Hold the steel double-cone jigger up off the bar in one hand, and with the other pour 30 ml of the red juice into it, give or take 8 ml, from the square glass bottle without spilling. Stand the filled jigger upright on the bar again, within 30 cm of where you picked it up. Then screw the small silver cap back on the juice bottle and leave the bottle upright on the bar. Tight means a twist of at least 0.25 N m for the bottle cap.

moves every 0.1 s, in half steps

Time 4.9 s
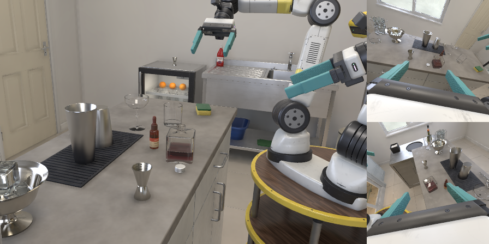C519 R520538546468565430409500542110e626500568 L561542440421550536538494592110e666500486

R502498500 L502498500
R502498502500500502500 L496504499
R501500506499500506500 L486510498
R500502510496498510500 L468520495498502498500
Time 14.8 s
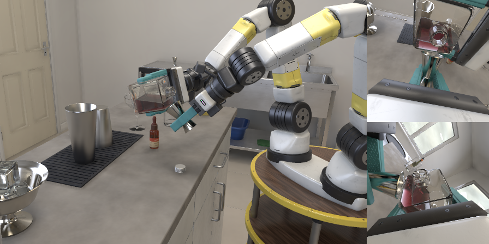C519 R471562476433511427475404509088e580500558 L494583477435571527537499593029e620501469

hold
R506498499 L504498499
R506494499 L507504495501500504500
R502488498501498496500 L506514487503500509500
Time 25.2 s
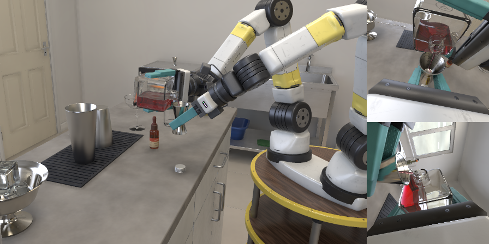C519 R473558476432497427507400498088e577501557 L493582477430565530539500592032e621501468

R502496500501500504500
R502494498501500504500
R504494501501500504500
R504492501501500506500
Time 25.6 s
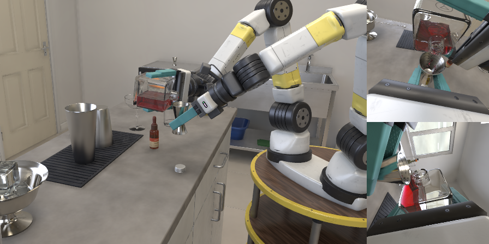C519 R473558476432495427510401497088e577501557 L493582477430565530539500592032e621501468

R504492501501500508500
R504494499503500507500
R504492499503500507500
R504490501501500508500
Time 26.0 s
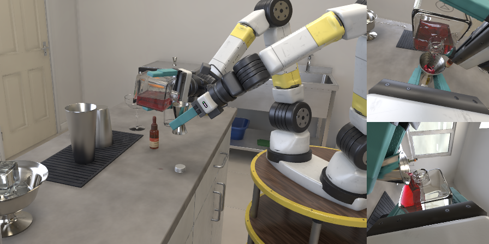C519 R474557476433493426515401496088e577501556 L494582477430564530539500592032e621501468

hold
hold
hold
hold
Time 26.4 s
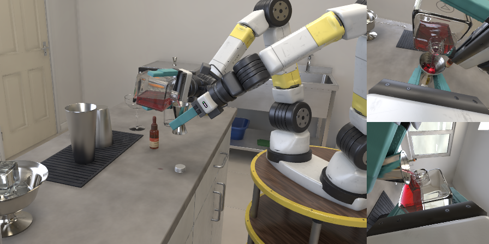C519 R474557476433492427517401496088e576501556 L493582477430565530539500592032e621501468

L502498500
hold
hold
hold
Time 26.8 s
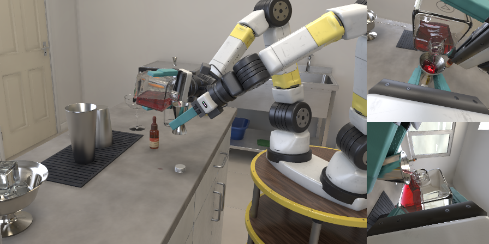C519 R474557476433492427517401496088e576501556 L493582477430565530539500592032e621501468

hold
hold
hold
hold
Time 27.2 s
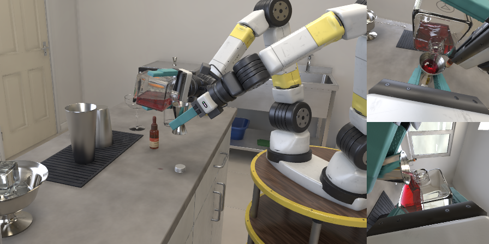C519 R474557476433492427517401496088e576501556 L493582477430565530539500592032e621501468

hold
hold
hold
hold
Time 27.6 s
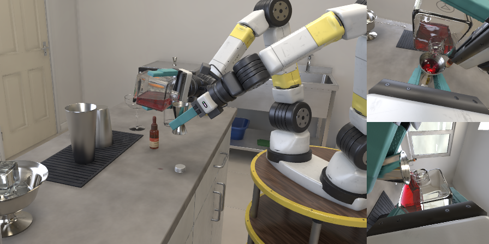C519 R474557476433492427517401496088e576501556 L493582477430565530539500592032e621501468

R500506502496500485500
R498514502493502468500
R498516502490502464500
R498514502490500464500
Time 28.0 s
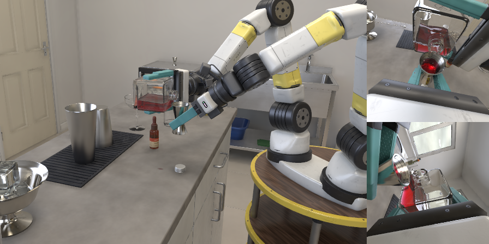C519 R473560476432503427494400502088e578501557 L493582477430564530539500592032e621501468

R495510503490500464500
R493506503490500464500 L502500500
R493500503489500466500 L502502500
R493496505489500466500 L504506501
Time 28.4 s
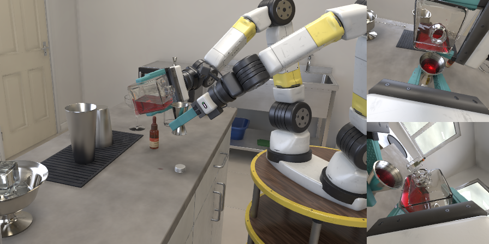C519 R471562477434516426467406510088e580500559 L493582477430565530539500592032e621501468

R493492505490500464500 L504506501
R491488505488500464500 L502506500
R489488504488502464500 L502506500
R491492505488502464500 L502506500
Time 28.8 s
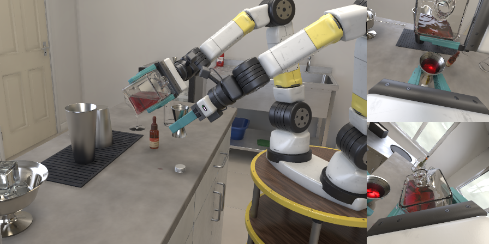C519 R468561477440527425442420517088e580500560 L493584477430565530539500592032e620501468

R500498510489500466500 L495510493
R510510514489498466500 L485514481500498500500
R527532523489498466500 L467522464500494502500
R542554531491496466500 L454530448500492502500
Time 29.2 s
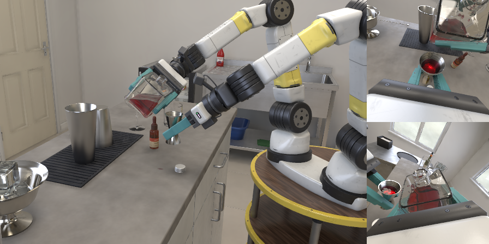C519 R471566482450536421423440522088e580501561 L488589472429564528536500593032e615502466

R551564537491494466500 L445532438500490500500
R557570538493494466500 L440534434500490500500
R559572538493494468500 L438534433500490502500
R558572540493494468500 L440534434500490502500
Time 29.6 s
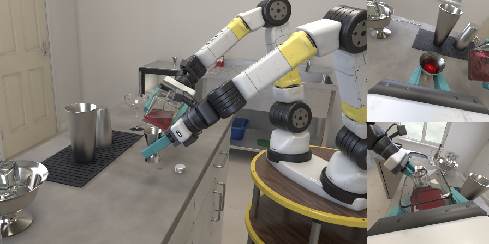C519 R483582490463542417410462521088e578501562 L474597457427565523529500596032e600509461

R558572540491494468500 L440534432500488502500
R558572540491494466500 L438534433500488502500
R557570538493494466500 L438534433500490502500
R555568537493494468500 L441534436500490502500
